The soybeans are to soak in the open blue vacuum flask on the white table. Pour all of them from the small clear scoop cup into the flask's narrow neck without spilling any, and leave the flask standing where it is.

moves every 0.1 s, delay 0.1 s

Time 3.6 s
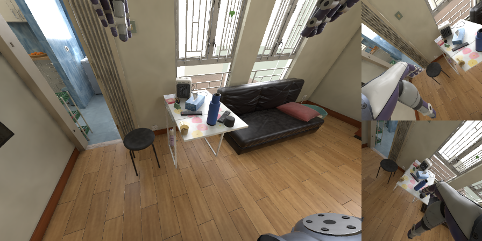C537 R562501308500600500470500595096t515488623i521606624m504606625r487607622l472604602e618510250 L464503331500600500530500405096t515512623i521394624m504394625r487393622l472396602e413489258

hold
B500500506
B500500521
B500500539
B500500551
B500500553
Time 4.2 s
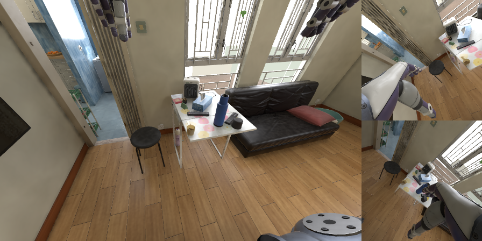C537 R563500312499600500467500594096t515488623i521606624m504606625r487607622l472604602e621509254 L464502332500600500533500405096t515512623i521394624m504394625r487393622l472396602e416487259

B500500547
B500500532
B500500514
hold
hold
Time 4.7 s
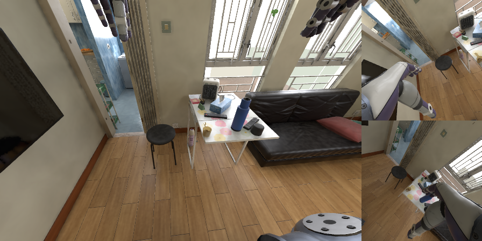C537 R567500310500600500470500595096t515488623i521606624m504606625r487607622l472604602e623509253 L468502333500600500530500405096t515512623i521394624m504394625r487393622l472396602e418488259

hold
hold
R499501501t500501500i500499500m500499500r500499500l500499500
R499507505500502501500t500505501i500495501m500495500r500495500l500497502
R499515510501504503500i500493501
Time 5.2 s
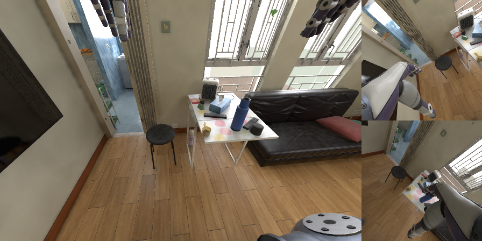C537 R567500310500600500470500595096t515489623i521604625m504606625r487606622l472603603e623509253 L468502333500600500530500405096t515512623i521394624m504394625r487393622l472396602e418488259

R499526518501506504500t500506501i500494501m500495500r500495500
R498535525501508505500m500495500r500496500l500497501
R497541530502509506500t500510502i500496501m500498500l500497502
R496543531502510507500t500501500i500499500m500498500r500498500
R496544531502510507500t500508501i500496500m500498500
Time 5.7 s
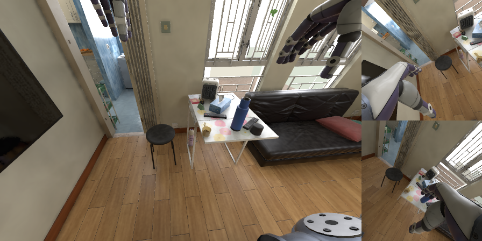C537 R565517322491600503483495598083t515499625i521596626m504599625r488599622l472599605e628518257 L468502333500600500530500405096t515512623i521394624m504394625r487393622l472396602e418488259

R496545532502509507500t500515501i500493501m500495500
R496545532502509506500t500497499i500502499m500499500
R497544532502509506500m500501500
R496545532502510506500
R496545531502510506500i500502500
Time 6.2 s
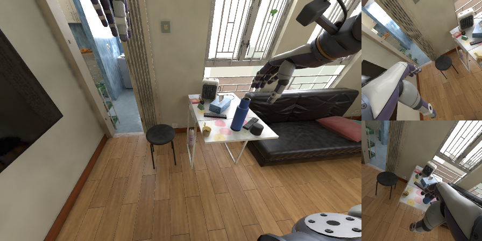C537 R562541339480598508501492600082t515499625i521596625m504597625r488598622l472598605e632534268 L468502333500600500530500405096t515512623i521394624m504394625r487393622l472396602e418488259

R497545531502509506500e499553534
R497545532502509506500e490572542
R496545533501509506500
R497546532501510506500
R497544530502510506500
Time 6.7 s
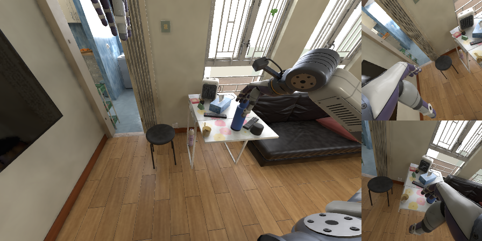C537 R560564357470594514519491598085t515497624i521597625m504597625r488598622l472598605e629562284 L468502333500600500530500405096t515512623i521394624m504394625r487393622l472396602e418488259

R496544530502510506500
R496545531502510507500
R497546532502510507500
R497547532502511507500
R496546532502512507500
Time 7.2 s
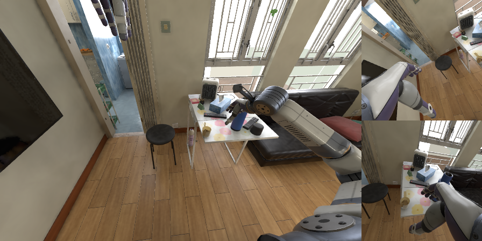C537 R558588374462590523537492592085t515497624i521597625m504597625r488598622l472598605e625580288 L468502333500600500530500405096t515512623i521394624m504394625r487393622l472396602e418488259

R495545531502512507500
R495545531503512508500
R495546531503513509500
R495546530502515509500
R495540527502515509500
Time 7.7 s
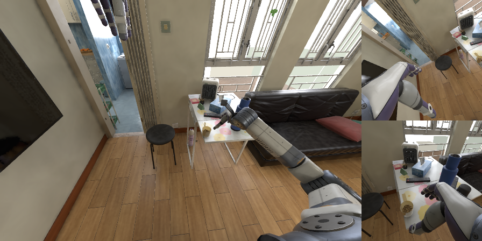C537 R554612390456582536558496581085t515497624i521597625m504597625r488598622l472598605e613599291 L468502333500600500530500405096t515512623i521394624m504394625r487393622l472396602e418488259

R495535523503514509500
R495528518502509506500
R495521513
R497510507
R499504502
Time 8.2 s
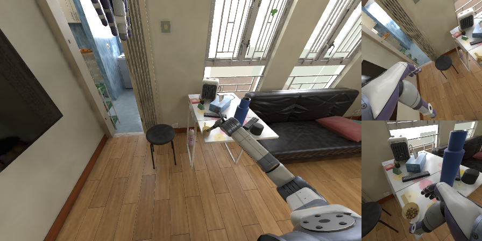C537 R551627401454577545570501571085t515497624i521597625m504597625r488598622l472598605e600612293 L468502333500600500530500405096t515512623i521394624m504394625r487393622l472396602e418488259

hold
hold
hold
hold
R498509505t500504501i500498500m500499500r500498500l500498501
R495518510t500509501i500496501m500498500r500497500l501497501
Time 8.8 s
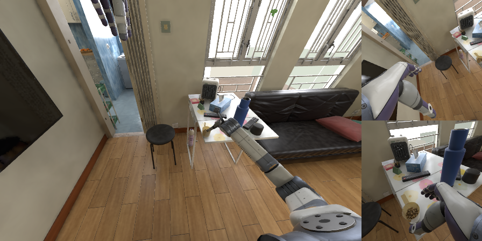C537 R551628401454577545570500571085t515497624i521597625m504597625r488598622l472598605e599612293 L468502333500600500530500405096t515512623i521394624m504394625r487393622l472396602e418488259

R492523513t500503500i500499500m500499500r500497500
R491523513t500505500i500498500m500498500r500497500l500498501
R491521512t500498500i500501500m500499500e487504505
R492518510t500504500i500498500m500497500r500498500
R493514508t500500499i500500499m500499500
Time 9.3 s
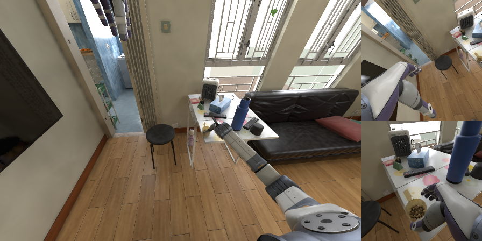C537 R547639407454577545570500571077t515503625i521595626m504595625r488594622l472595607e593616295 L468502333500600500530500405096t515512623i521394624m504394625r487393622l472396602e418488259

R494513506t500505500i500497500m500499500
R496507504t500497500i500499500m500499500
hold
Rm500499500
Rt500503500i500496500m500495500r500495500l500496502
Rt500503500
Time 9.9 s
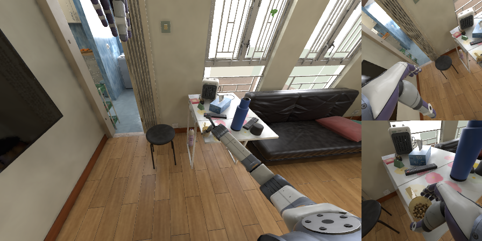C537 R545644410454577545570500571075t515502625i521592626m504593625r488593622l472595607e589617297 L468502333500600500530500405096t515512623i521394624m504394625r487393622l472396602e418488259

Ri500496500m500495500r500495500l500496501
Rt500503500i500496500m500495500r500495500l501493501
Ri500496500m500495500r500495500
Rt500503500i500496500m500495500r500495500l500494500
Rt500503500i500496500m500495500r500495500l500496500
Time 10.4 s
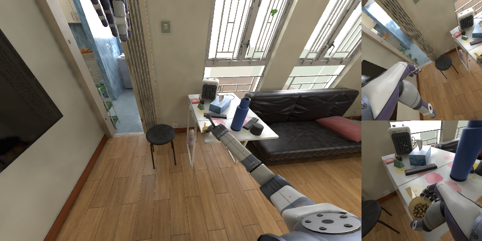C537 R545644410454577545570500571064t515507625i521586626m504585625r488585622l473585609e589617297 L468502333500600500530500405096t515512623i521394624m504394625r487393622l472396602e418488259

Rt500503500i500496500m500495500r500495500l500496500
Rt500503500i500495500m500495500r500495500l500495500
Rt500504500i500495500m500495500r500495500
Ri500495500m500495500r500495500l500496500
Rt500499500i500498500m499500500r500495500l500496500
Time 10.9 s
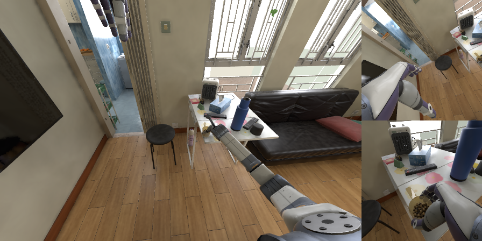C537 R545644410454577545570500571054t515510625i521579626m504578625r488577622l473578609e589617297 L468502333500600500530500405096t515512623i521394624m504394625r487393622l472396602e418488259

Rt500504500m500499500r500497500l500498500
Rt500509499i500497499m500499499
Rt500513499i500495499m500497499
hold
Rt500512499i500492499m500494499r500498500l500498500
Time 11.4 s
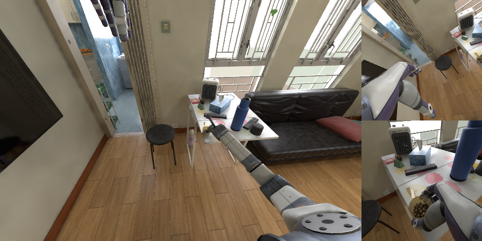C537 R545644410454577545570500571051t515511625i521578625m504578625r488573622l473575609e589617297 L468502333500600500530500405096t515512623i521394624m504394625r487393622l472396602e418488259

hold
hold
R500492500
R500481500
R501470500
R502462500
